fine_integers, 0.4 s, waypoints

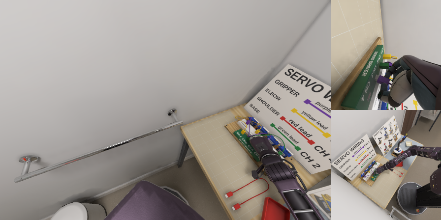R 585 -117 870, 69 -22 -69, 44 88 16, 4, tips 14 26 90, 15 49 92, 5 37 54, -8 36 48, -18 34 44. Base. Camera 106 49 1431, 46 43 -78, 67 -74 0
58472,-11671,86963,6185,22481,-394,404,1368,2650,9032,1531,4900,9175,535,3729,5417,-824,3580,4843,-1789,3440,4393,0,0,0

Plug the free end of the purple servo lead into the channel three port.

57875,-11407,86544,6322,23495,-253,0,1568,3450,8732,1631,4100,8775,535,3829,5317,-826,3581,4689,-1793,3514,4349,-6,1,1
